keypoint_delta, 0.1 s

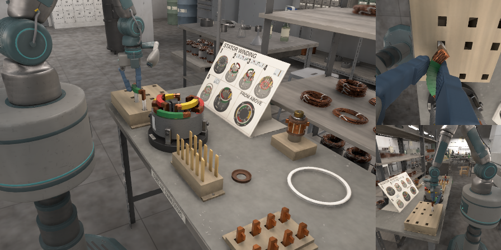R -209 439 1161, 1 100 0, 97 -1 22, 19. Base. Camera 567, 0 46 89, 100 0 0

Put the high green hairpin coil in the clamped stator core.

R501480500518500504482501496 B500500500
